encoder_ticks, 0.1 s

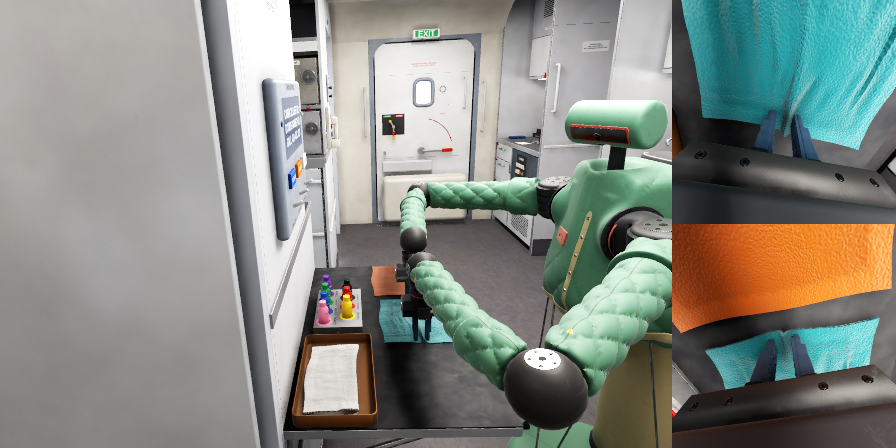R joints 81 46 -90 128 -100 88 -7, 584 -114 15, 0 0 -100, -100 2 0, 21. L joints 81 44 -89 126 81 -89 -9, 592 101 16, 0 0 -100, -100 2 0, 21. Torso joints 579. Base. Camera 776 1135 694, 4 -95 -31, -100 -2 -5
2972,2568,1021,3500,916,3052,1969,21,2965,2547,1031,3483,2964,1034,1950,21,579,0,0,2048

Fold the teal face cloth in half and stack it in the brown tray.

2971,2568,1020,3500,914,3051,1968,15,2963,2547,1030,3483,2962,1035,1950,15,578,0,0,2048
